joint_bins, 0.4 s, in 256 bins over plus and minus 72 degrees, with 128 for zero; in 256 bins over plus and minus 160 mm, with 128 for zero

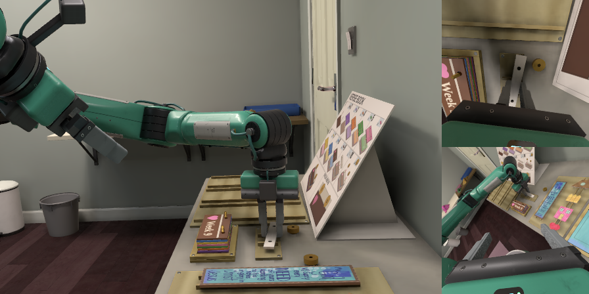R joints 56 33 -27 116 -89 87 18, 557 -90 282, 14 78 -60, 78 -47 -42, 110. L joints 72 31 -70 71 -109 94 129, 736 237 20, 0 0 -100, 100 4 0, 19. Torso joints 545. Camera 870 -590 354, -26 95 -18, 96 26 -6

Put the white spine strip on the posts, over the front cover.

128 128 128 128 128 128 128 255 134 131 131 136 131 137 134 36 128
